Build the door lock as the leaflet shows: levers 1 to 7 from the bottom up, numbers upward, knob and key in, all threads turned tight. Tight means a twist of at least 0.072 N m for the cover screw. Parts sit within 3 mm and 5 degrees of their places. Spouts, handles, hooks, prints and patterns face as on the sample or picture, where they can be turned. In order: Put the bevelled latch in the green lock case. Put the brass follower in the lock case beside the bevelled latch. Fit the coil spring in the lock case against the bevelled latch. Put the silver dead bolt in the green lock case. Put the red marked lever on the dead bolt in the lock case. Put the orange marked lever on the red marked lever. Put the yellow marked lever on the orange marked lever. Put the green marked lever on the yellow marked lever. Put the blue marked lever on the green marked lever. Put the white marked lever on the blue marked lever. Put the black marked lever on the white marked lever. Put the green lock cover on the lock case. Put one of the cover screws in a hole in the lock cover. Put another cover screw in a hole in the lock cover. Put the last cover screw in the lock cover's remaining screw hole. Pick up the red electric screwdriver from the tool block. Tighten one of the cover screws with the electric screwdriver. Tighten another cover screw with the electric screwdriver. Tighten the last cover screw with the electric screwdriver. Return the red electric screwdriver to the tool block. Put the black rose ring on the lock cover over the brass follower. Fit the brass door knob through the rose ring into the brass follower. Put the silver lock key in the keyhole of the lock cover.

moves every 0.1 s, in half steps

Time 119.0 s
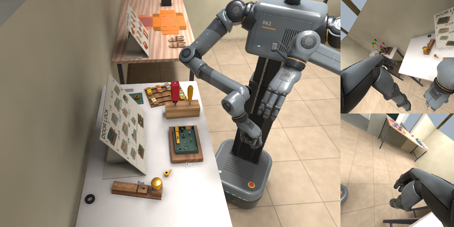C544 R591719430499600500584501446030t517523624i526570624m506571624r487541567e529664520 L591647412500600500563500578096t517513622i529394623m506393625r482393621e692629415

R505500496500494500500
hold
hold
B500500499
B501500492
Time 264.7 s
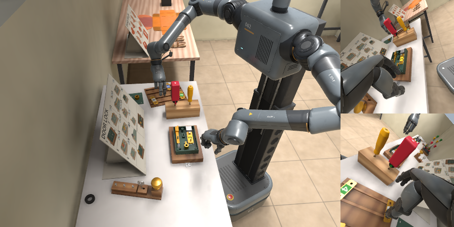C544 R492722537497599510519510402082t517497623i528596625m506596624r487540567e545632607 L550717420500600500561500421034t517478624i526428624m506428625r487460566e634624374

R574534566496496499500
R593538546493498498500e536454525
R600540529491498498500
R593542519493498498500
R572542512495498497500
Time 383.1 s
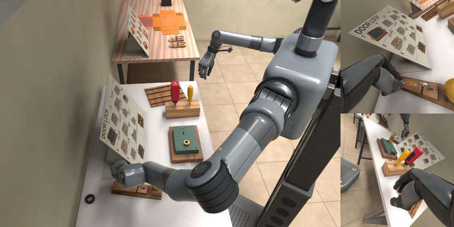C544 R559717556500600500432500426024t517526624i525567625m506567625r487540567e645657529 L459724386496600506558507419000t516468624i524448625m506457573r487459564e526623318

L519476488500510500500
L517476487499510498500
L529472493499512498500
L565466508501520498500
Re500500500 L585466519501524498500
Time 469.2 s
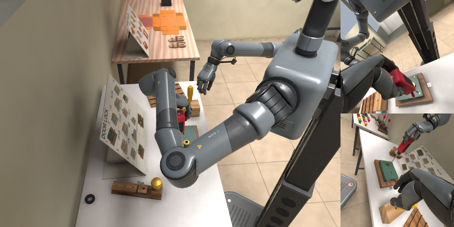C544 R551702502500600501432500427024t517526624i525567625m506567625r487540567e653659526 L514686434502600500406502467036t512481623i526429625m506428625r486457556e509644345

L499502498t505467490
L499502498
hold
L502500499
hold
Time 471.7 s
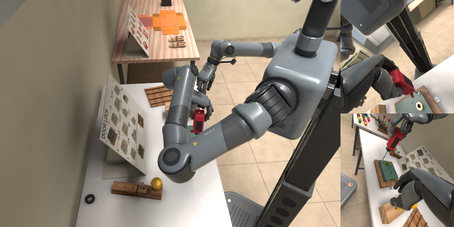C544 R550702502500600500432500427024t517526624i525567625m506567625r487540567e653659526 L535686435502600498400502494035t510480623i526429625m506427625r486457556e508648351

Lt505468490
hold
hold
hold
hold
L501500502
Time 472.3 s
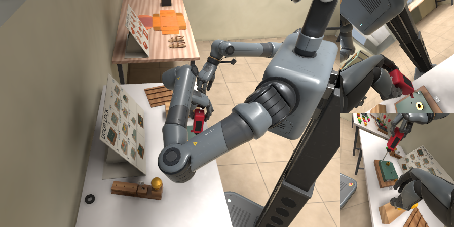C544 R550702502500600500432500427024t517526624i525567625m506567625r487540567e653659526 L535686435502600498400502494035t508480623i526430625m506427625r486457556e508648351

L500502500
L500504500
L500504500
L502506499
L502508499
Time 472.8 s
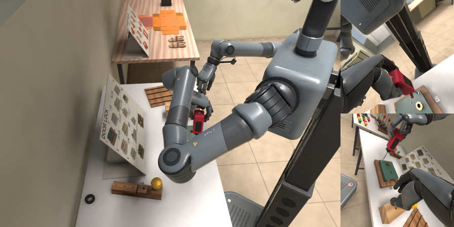C544 R550702502500600500432500427024t517526624i525567625m506567625r487540567e653659526 L535688435502600499400502494035t508480622i526430625m506427625r486457556e508649351

L500512500
L499514498
hold
hold
hold
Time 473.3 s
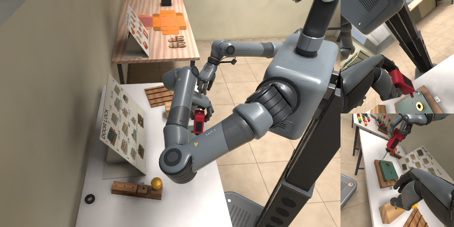C544 R551702502500600501432500427024t517526624i525567625m506567625r487540567e653659526 L535688435502600499400502494035t507481622i526430625m506428624r486457556e509649351

hold
hold
Lt509468491i499514496m500516495
L498510499
hold
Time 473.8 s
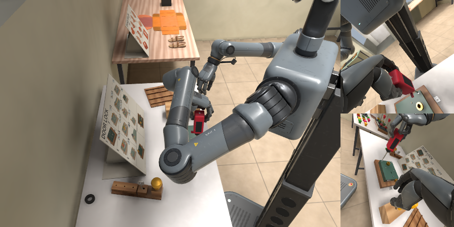C544 R551702502500600500432500427024t517526624i525567625m506567625r487540567e653659526 L535688435502600499400502494035t508481622i526430624m506428624r486457556e509649351

hold
L500508500
hold
hold
hold
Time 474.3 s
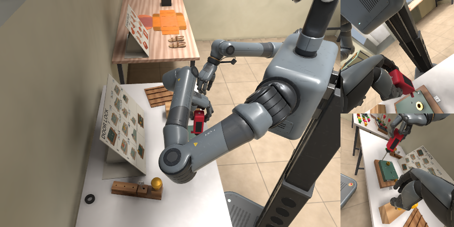C544 R551702502500600500432500427024t517526624i525567625m506567625r487540567e653659526 L535688435502600499400502494035t509481622i526430624m506428624r486457556e509649351

hold
hold
hold
hold
hold
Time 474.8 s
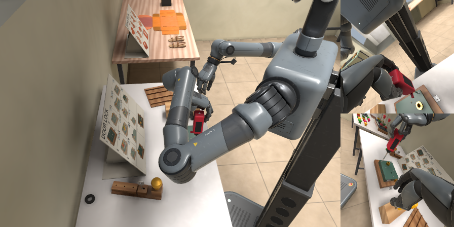C544 R550702502500600500432500427024t517526624i525567625m506567625r487540567e653659526 L535688435501600499400501494035t509481622i526430624m506428624r486457556e509649351

hold
hold
hold
hold
hold
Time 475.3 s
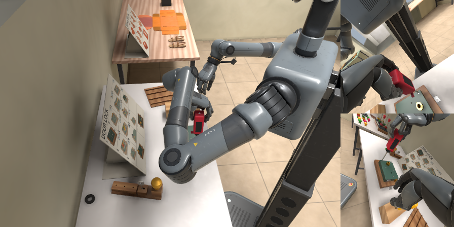C544 R551702502500600500432500427024t517526624i525567625m506567625r487540567e653659526 L535688435502600499400502494035t509481622i526430624m506428624r486457556e509649351

L499508498
hold
hold
hold
hold
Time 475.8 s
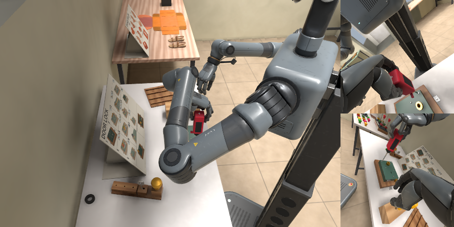C544 R551702502500600500432500427024t517526624i525567625m506567625r487540567e653659526 L535689435501600499400501494035t509481622i526430624m506428624r486457556e509649351

hold
hold
hold
hold
hold
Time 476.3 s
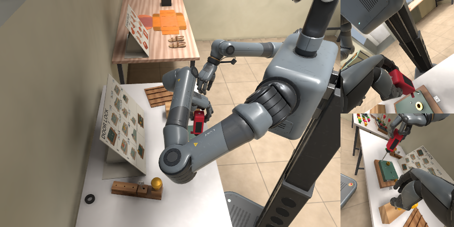C544 R551702502500600500432500427024t517526624i525567625m506567625r487540567e653659526 L535689435502600499400502494035t509481622i526430624m506428624r486457556e509649351

hold
hold
hold
hold
L499508498
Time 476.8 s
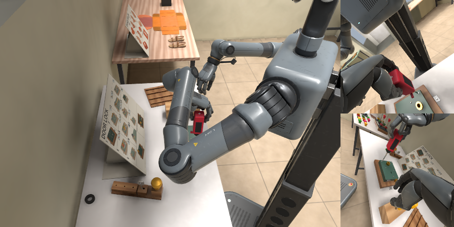C544 R551702502500600500432500427024t517526624i525567625m506567625r487540567e653659526 L535689435501600499400501494035t509481622i526430624m506428624r486457556e509649351

hold
hold
hold
hold
hold
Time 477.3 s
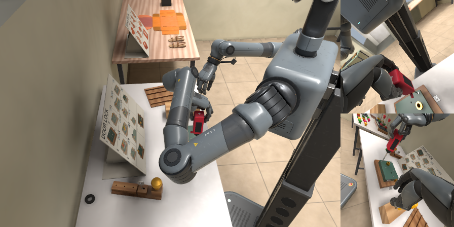C544 R551702502500600500432500427024t517526624i525567625m506567625r487540567e653659526 L535689435501600499400501494035t509481622i526430624m506428624r486457556e509649351

hold
hold
hold
hold
hold
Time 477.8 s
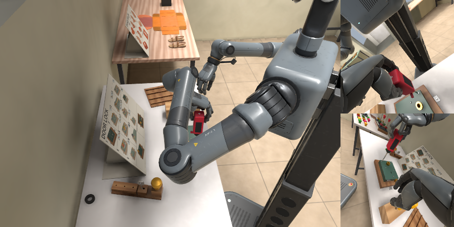C544 R551702502500600500432500427024t517526624i525567625m506567625r487540567e653659526 L535689435502600499400502494035t509481622i526430624m506428624r486457556e509649351

hold
L500510500
hold
hold
hold
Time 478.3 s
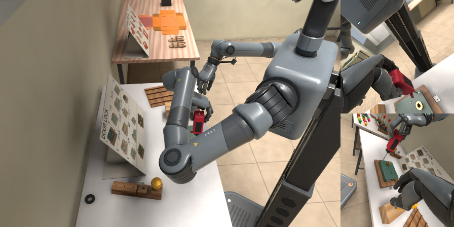C544 R551702502500600501432500427024t517526624i525567625m506567625r487540567e653659526 L535689435501600499400501494035t509481622i526430624m506428624r486457556e509649351

hold
hold
hold
hold
hold
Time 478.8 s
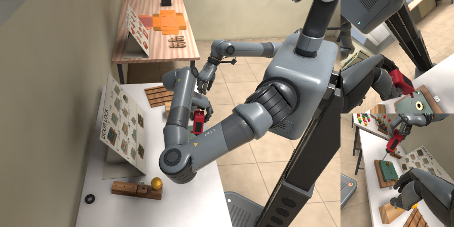C544 R551702502500600500432500427024t517526624i525567625m506567625r487540567e653659526 L535689435502600499400502494035t509481622i526430624m506428624r486457556e509649351

Lt507467491m500515496
hold
hold
hold
hold
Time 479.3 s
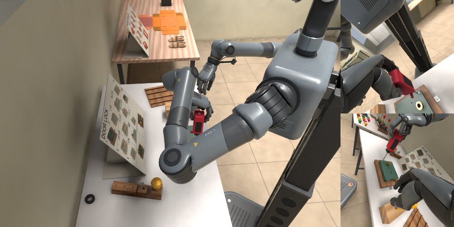C544 R551702502500600500432500427024t517526624i525567625m506567625r487540567e653659526 L535689436502600499400501494035t508480622i526430624m506427625r486457556e509649351

hold
hold
hold
hold
hold
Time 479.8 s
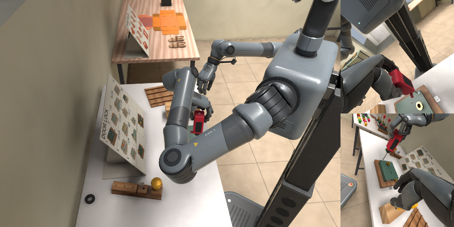C544 R551702502500600500432500427024t517526624i525567625m506567625r487540567e653659526 L535689435502600499400502494035t508480622i526430624m506427625r486457556e509649351

hold
hold
hold
hold
hold
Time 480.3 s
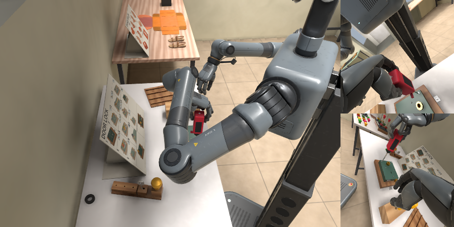C544 R551702502500600500432500427024t517526624i525567625m506567625r487540567e653659526 L535689436502600499400502494035t508480622i526430624m506427625r486457556e509649351

hold
hold
hold
hold
hold
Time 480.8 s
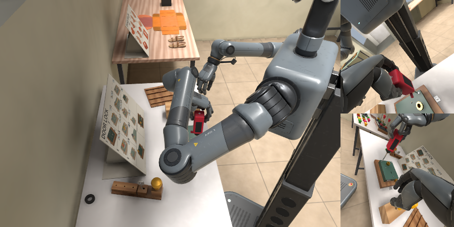C544 R551702502500600500432500427024t517526624i525567625m506567625r487540567e653659526 L535689436502600499400502494035t508480622i526430624m506427625r486457556e509649351

hold
hold
hold
hold
hold
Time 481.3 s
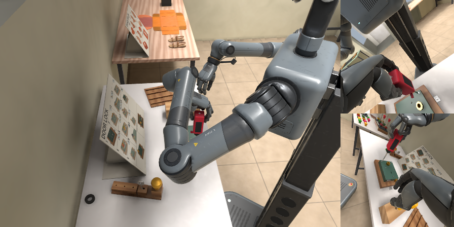C544 R551702502500600500432500427024t517526624i525567625m506567625r487540567e653659526 L535689436502600499400502494035t508480622i526430624m506427625r486457556e509649351

Lt509467491i499515496
hold
hold
hold
hold
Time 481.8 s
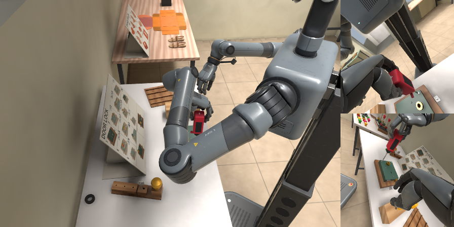C544 R551702502500600500432500427024t517526624i525567625m506567625r487540567e653659526 L535689436502600499400501494035t509481622i526430624m506427625r486457556e509649351

hold
hold
hold
hold
hold
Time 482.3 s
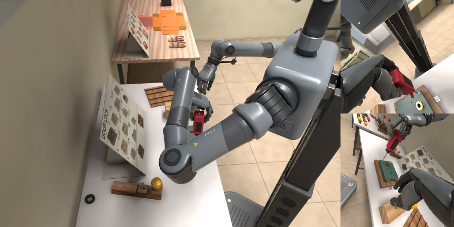C544 R551702502500600500432500427024t517526624i525567625m506567625r487540567e653659526 L535689436502600499400501494035t509481622i526430624m506427625r486457556e509649351

hold
hold
hold
hold
hold
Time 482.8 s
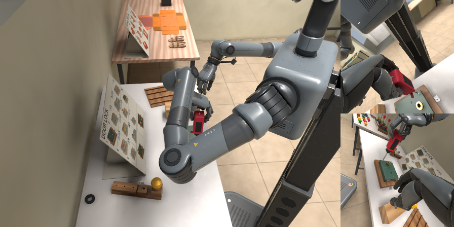C544 R551702502500600500432500427024t517526624i525567625m506567625r487540567e653659526 L535689436502600499400501494035t509481622i526430624m506427625r486457556e509649351

hold
hold
hold
hold
hold
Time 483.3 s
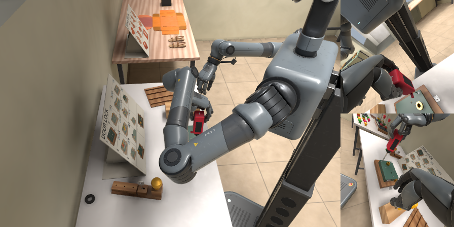C544 R551702502500600500432500427024t517526624i525567625m506567625r487540567e653659526 L535689436502600499400501494035t509481622i526430624m506427625r486457556e509649351

hold
hold
hold
hold
hold
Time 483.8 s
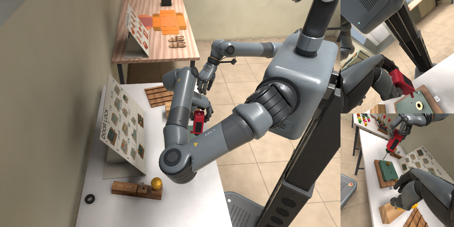C544 R551702502500600500432500427024t517526624i525567625m506567625r487540567e653659526 L535689436502600499400501494035t509481622i526430624m506427625r486457556e509649351

hold
hold
hold
hold
hold
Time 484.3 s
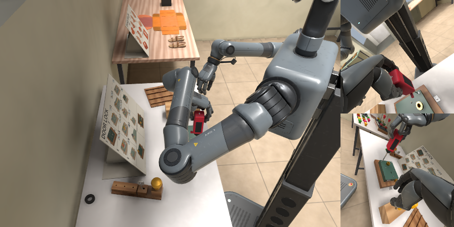C544 R551702502500600500432500427024t517526624i525567625m506567625r487540567e653659526 L535689436501600499400501494035t509481622i526430624m506427625r486457556e509649351

hold
hold
hold
L499500498
L499492498
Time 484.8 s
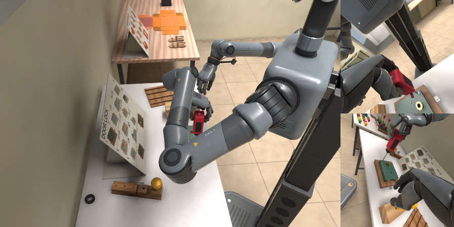C544 R551702502500600500432500427024t517526624i525567625m506567625r487540567e653659526 L535689435502600499400501494035t509480623i526430625m506427625r486457556e509649351

L499486498
L502480499t506468490i499516495
L502484499
L502490499
hold
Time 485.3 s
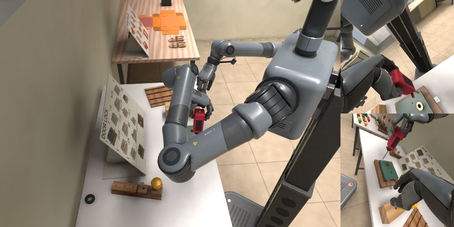C544 R550702502500600500432500427024t517526624i525567625m506567625r487540567e653659526 L535685435502600498400502493035t509480622i526430625m506427625r486457556e508648351

hold
hold
L501500502
L504500505
L504500505
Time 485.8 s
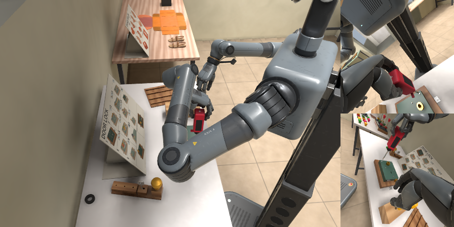C544 R550702502500600500432500427024t517526624i525567625m506567625r487540567e653659526 L535686436502600498400502494035t509480622i526430625m506427625r486457556e508648352

hold
L501498502
hold
hold
hold
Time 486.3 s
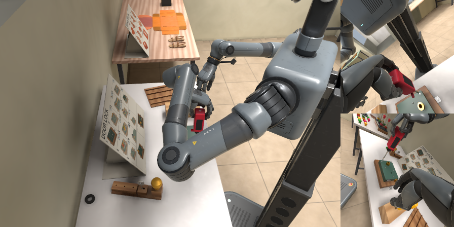C544 R550702502500600500432500427024t517526624i525567625m506567625r487540567e653659526 L535686436502600498400502494035t509480622i526430625m506427625r486457556e508648352

L500500500
L500502500
L500504500
L500504500
L500502500
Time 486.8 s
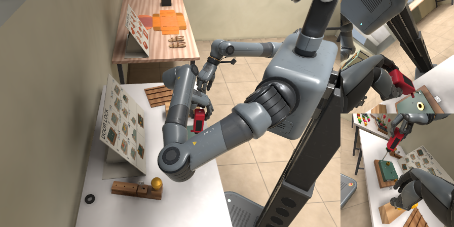C544 R550702502500600500432500427024t517526624i525567625m506567625r487540567e653659526 L535687436502600498400502494035t509480622i526430625m506427625r486457556e508649352

L502502499
L502504499
L502506499
L500508500
L500510500
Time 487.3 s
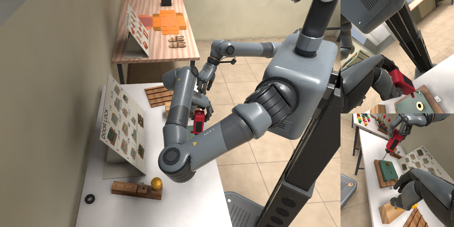C544 R550702502500600500432500427024t517526624i525567625m506567625r487540567e653659526 L535689436502600498400502494035t509480622i526430625m506427625r486457556e508649352

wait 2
L500502500
L500504500
hold
L499504498
hold
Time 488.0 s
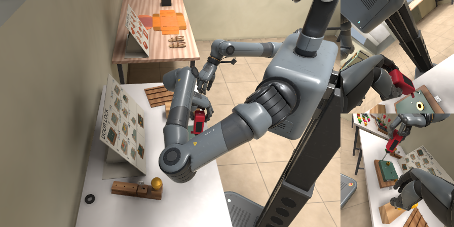C544 R551702502500600500432500427024t517526624i525567625m506567625r487540567e653659526 L535689436502600499400502494035t509480622i526429624m506427625r486457556e509650352

L499506498
hold
hold
L500508500
hold
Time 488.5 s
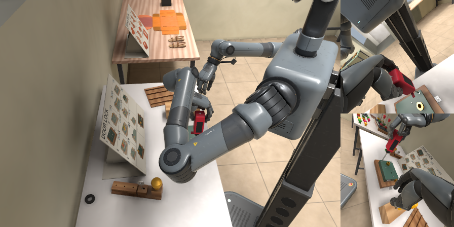C544 R551702502500600500432500427024t517526624i525567625m506567625r487540567e653659526 L535689436502600499400502493035t510480622i526429624m506427625r486457556e509650352

Lt504469491
L498510499
Lt499469490i499519495
Lt496469490
Lt493468490i499520495m500513496
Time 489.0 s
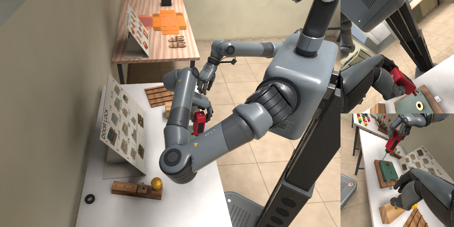C544 R551702502500600501432500427024t517526624i525567625m506567625r487540567e653659526 L535689436501600499400501491036t517480623i526427625m506429625r486457556e509650351

hold
hold
L499502498499498498500t492468490i499520495
L499498498500492500500
L500496500500484500500
L502494499500476500500t493469489i499519495
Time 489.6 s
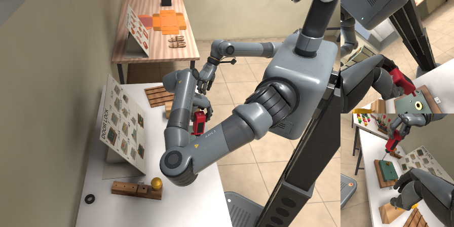C544 R550702502500600500432500427024t517526624i525567625m506567625r487540567e653659526 L535689436502600499402501482036t513480623i526427625m506428625r486457556e510649348

L502494499500476500500
L502492501501480502500
L501490502501486502500t500470491i499517496m501516495
L501488502502492501500
L501486502
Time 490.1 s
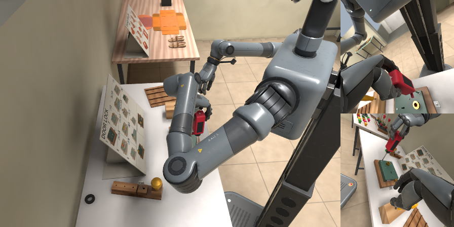C544 R550702502500600500432500427024t517526624i525567625m506567625r487540567e653659526 L535689436502600499407502463035t505480622i526430625m506427626r486457556e512648343

L502482501
Lt513468491m500518493
L502482501501502502500
hold
L501500498
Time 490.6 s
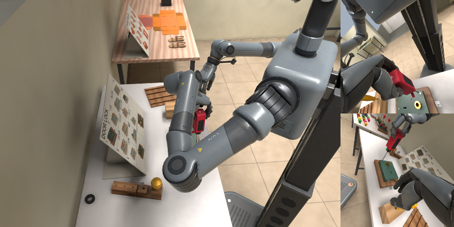C544 R550702502500600501432500427024t517526624i525567625m506567625r487540567e653659526 L535687437501600500407501464035t510481623i526430625m506428625r486457556e512647344

Lt506467490m500515494
hold
L499500498
L499502498t505467490
L501500498
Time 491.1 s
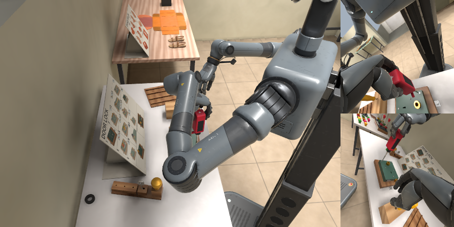C544 R550702502500600500432500427024t517526624i525567625m506567625r487540567e653659526 L535687436501600500407501464035t510481623i526430625m506428625r486457556e512648343

hold
hold
Lt505468491m500516495
L499484502500498500500e494488500
L496456509500494500500
